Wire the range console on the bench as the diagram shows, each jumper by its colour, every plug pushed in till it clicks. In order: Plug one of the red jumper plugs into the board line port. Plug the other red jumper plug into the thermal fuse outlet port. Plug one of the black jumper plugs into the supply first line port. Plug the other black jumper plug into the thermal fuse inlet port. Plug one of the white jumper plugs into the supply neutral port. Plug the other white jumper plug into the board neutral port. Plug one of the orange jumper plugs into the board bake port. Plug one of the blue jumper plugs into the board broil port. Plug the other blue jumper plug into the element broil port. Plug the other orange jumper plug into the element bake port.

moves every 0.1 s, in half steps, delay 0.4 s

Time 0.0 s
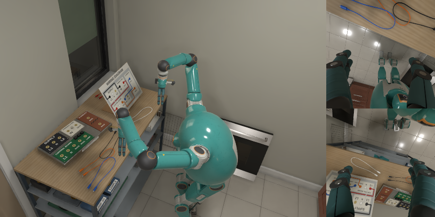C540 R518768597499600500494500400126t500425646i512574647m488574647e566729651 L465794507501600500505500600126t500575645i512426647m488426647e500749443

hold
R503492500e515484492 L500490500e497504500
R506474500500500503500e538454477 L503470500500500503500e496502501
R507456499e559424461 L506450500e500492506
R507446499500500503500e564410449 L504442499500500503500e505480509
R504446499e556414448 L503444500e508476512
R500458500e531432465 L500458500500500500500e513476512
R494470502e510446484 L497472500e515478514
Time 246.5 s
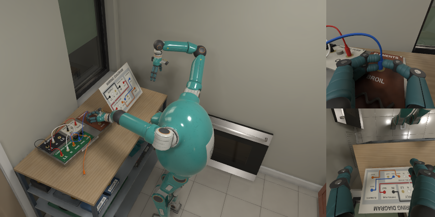C540 R509765658499600500462500408126t500425646i512574647m488574647e582720666 L385835609404516522523503597004t500512630i512492630m488489632e455774543

Lt500500499i500499500
L509500498t500499500i500501500
L542490490
L572474482499500496500
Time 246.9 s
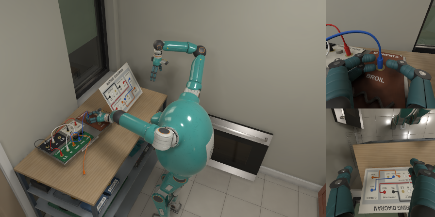C540 R509765658499600500462500408126t500425646i512574647m488574647e582720666 L385836609404517522523503597022t500520630i512481631m488482630e455774544

L563438484495498483500m500501500
L540406488492498467500
L528392486492504467500e489364448
L527400476492512473500e494376436
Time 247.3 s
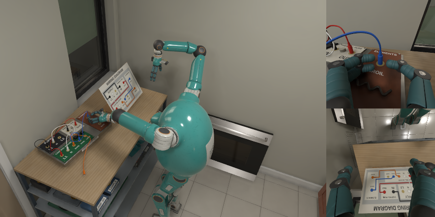C540 R509765658499600500462500408126t500425646i512574647m488574647e582720665 L391834607404517522523504597022t500520629i512481630m488480630e455771543

L532424458488520468500e493390413
L539446442485524462500
L542466423481528461500
L540476409479528460500
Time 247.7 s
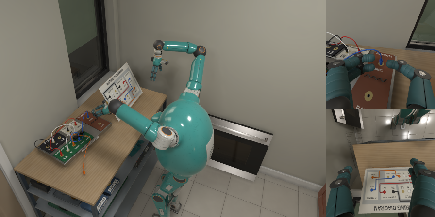C540 R509765658499600500462500408126t500425646i512574647m488574647e582720665 L401815604410537523526504596021t500520629i512481630m488481630e452747536

L535484397476526460500
L531490387474526461500e525450380
L523496381474526464500e527466388
L515498378474526467500
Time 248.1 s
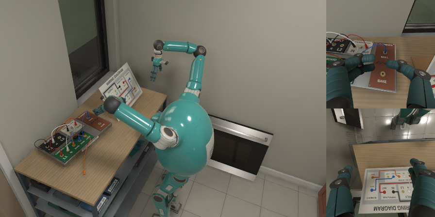C540 R509765658499600500462500408126t500425646i512574647m488574647e582720666 L410805590429562532545505589021t500520629i512481630m488481630e451726514

L507506374472524468500
L500504375473522473500e511530397
L493512373472522474500e508542406
L487518373472520477500e509538425
